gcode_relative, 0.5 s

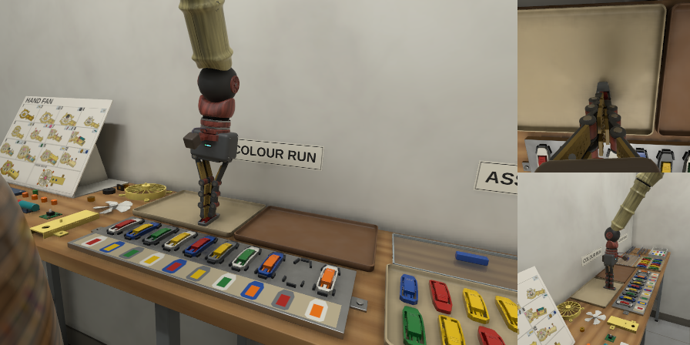R 626 89 32, 0 7 -100, 3 -100 -7, 0. Base. Camera 85 -257 267, 90 38 -22, 40 -92 4

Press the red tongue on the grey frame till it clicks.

G91 G1 X1.6 Y0.0 Z10.3 A-3.9 B-0.3 C0.4 S34.0
